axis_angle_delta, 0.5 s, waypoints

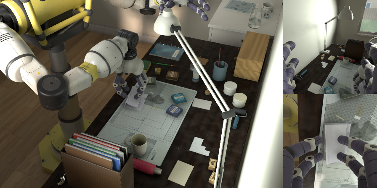R 535 57 808, 2 1 -100, 92 40 2, 44, tips 29 -34 234, 29 36 234, -29 35 234, -29 -33 234. L 663 350 1210, 61 -79 -7, -79 -61 3, 202, tips 29 117 235, 29 -117 234, -29 -117 234, -29 117 234. Camera 1443 -1003 1953, -48 60 -64, 79 61 -1

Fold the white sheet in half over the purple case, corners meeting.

right position: -0.5 -0.2 2.1; rotation: 0.36 -0.93 0.01 3.3; gripper: 4.4; thumb: 0.0 0.0 0.0; index: 0.0 -0.1 0.0; middle: 0.0 0.1 0.0; ring: 0.0 -0.2 0.0
left position: 0.0 0.0 0.0
